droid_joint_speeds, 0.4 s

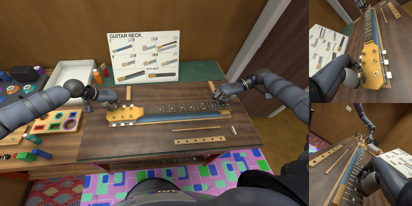R joints 43 61 -54 59 132 -86 -101, 468 -396 930, -7 34 -94, 9 94 33, 0, tips 21 44 80, 17 50 125, 6 43 75, -10 40 66, -22 39 60. L joints 62 46 -81 93 87 -46 -28, 529 134 923, 0 0 -100, -37 93 0, 7, tips 16 -31 124, 16 -61 125, 7 -45 62, -10 -43 56, -22 -42 51. Torso joints 789. Base. Head -9 54. Camera 121 -11 1492, 58 -9 -81, -16 -99 0

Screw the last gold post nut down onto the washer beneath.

[0.00, 0.00, 0.00, 0.00, 0.00, 0.00, 0.00, 1.00, 0.000, 0.000, 0.000, 0.000, 0.000, 0.000, 0.000, 0.000, 0.000, 0.000, 0.000, 0.000, 0.000, 0.000, 0.000, -0.63, -0.08, 0.65, 0.51, -1.82, -0.54, 2.35, 0.91, 0.000, 0.000, 0.000, 0.000, 0.000, 0.000, 0.000, 0.000, 0.000, 0.000, 0.000, 0.000, 0.000, 0.000, 0.000, -0.001, 0.000, 0.000, 0.000, 0.00, 0.00]
